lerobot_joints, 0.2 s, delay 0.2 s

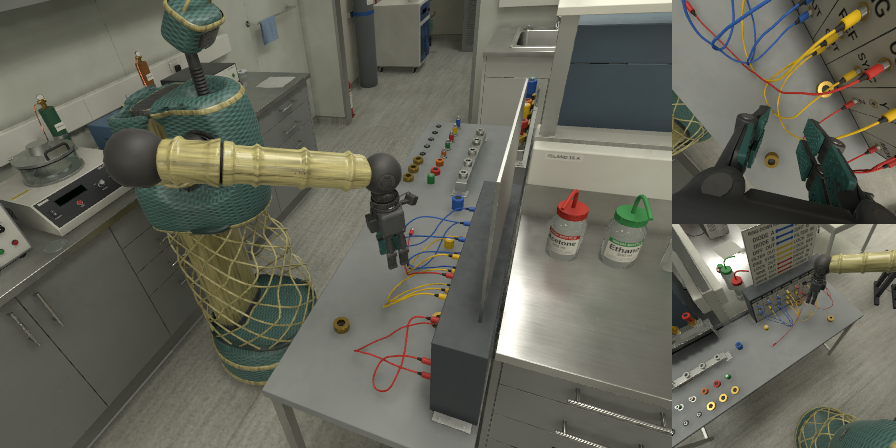R joints 141 50 32 99 -62 -68 -4, 752 -411 195, 7 4 -100, 53 -84 0, 46. Torso joints 615. Camera 915 -1163 875, -30 74 -60, 95 28 -12
{"j1.pos": 141.0, "j2.pos": 50.5, "j3.pos": 31.7, "j4.pos": 99.0, "j5.pos": -61.6, "j6.pos": -68.3, "j7.pos": -4.1, "grip.pos": 41, "t1.pos": 614.5}

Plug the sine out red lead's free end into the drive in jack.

{"j1.pos": 135.8, "j2.pos": 44.2, "j3.pos": 38.8, "j4.pos": 102.0, "j5.pos": -60.1, "j6.pos": -66.7, "j7.pos": -16.6, "grip.pos": 41, "t1.pos": 614.0}
